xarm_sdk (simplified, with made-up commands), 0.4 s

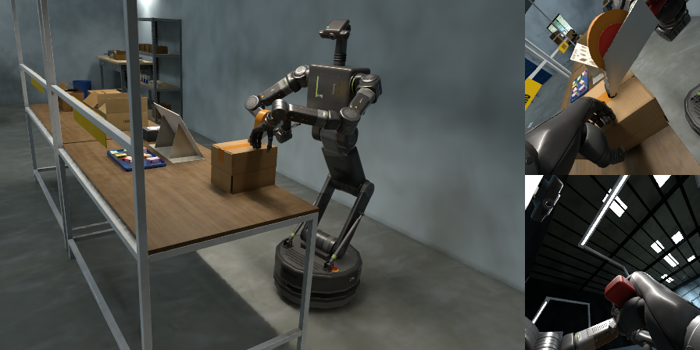R 287 -5 1124, 24 92 32, 35 -39 85, 0, tips 16 58 99, 20 36 73, 5 35 73, -8 30 73, -19 32 77. L 527 40 987, 1 -2 -100, 4 100 -2, 52, tips 15 -13 125, 21 -80 125, 4 -80 125, -12 -81 122, -28 -83 110. Base. Camera 1774 1423 1491, -63 -70 -32, -75 66 5
right.set_servo_cartesian([286.8, -4.6, 1123.8, 69.5, -24.4, 174.2])
right.set_gripper_position(0)
right.move_thumb(15.9, 58.4, 99.1)
right.move_index(19.7, 35.6, 73.5)
right.move_middle(4.9, 34.9, 73.4)
right.move_ring(-8.3, 29.9, 72.8)
right.move_little(-18.7, 32.4, 77.3)
left.set_servo_cartesian([526.6, 40.5, 987.4, -178.6, 0.5, 177.8])
left.set_gripper_position(462)
left.move_thumb(14.6, -13.2, 124.6)
left.move_index(21.2, -80.4, 125.4)
left.move_middle(4.1, -80.5, 125.3)
left.move_ring(-12.5, -80.9, 121.7)
left.move_little(-27.5, -82.7, 109.5)
base.move(0.0, 0.0, 0.0)

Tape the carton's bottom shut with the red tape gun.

right.set_servo_cartesian([233.5, -2.4, 1075.0, 68.0, -15.5, 174.8])
right.move_thumb(20.5, 77.4, 76.5)
right.move_index(19.8, 35.7, 69.3)
right.move_middle(5.4, 33.8, 69.1)
right.move_ring(-8.5, 29.3, 66.9)
right.move_little(-15.3, 32.0, 74.7)
left.set_servo_cartesian([525.4, 41.8, 978.6, -180.0, 0.1, 177.8])
left.set_gripper_position(470)
left.move_thumb(14.6, -13.2, 124.5)
left.move_index(21.0, -81.4, 126.1)
left.move_middle(3.3, -81.7, 126.0)
left.move_ring(-12.5, -80.7, 121.7)
left.move_little(-27.6, -82.7, 109.5)
base.move(0.1, 0.0, 0.0)
